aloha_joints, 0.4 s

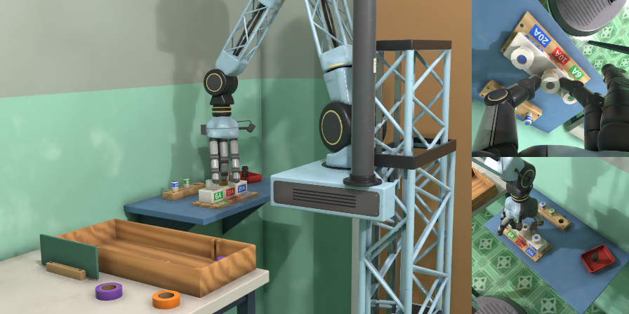R joints 28 15 29 135 -8 35 -124, 485 4 85, -4 5 -100, -65 76 6, 27, tips 0 -27 175, 30 96 176, 0 23 177, -30 95 176. Torso joints 462. Base. Camera -644 1536 444, 57 -81 -16, -82 -57 -2
[0.490, 0.258, 0.514, 2.352, -0.132, 0.609, -2.160, 0.18, 0.000, -0.027, 0.175, 0.030, 0.096, 0.176, 0.000, 0.023, 0.177, -0.030, 0.095, 0.176, 0.462, 0.000, 0.000, 0.000]

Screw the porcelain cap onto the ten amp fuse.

[0.483, 0.269, 0.508, 2.356, -0.143, 0.593, -2.150, 0.08, 0.000, -0.016, 0.172, 0.030, 0.096, 0.176, 0.000, 0.007, 0.171, -0.030, 0.095, 0.176, 0.462, 0.000, 0.000, 0.000]
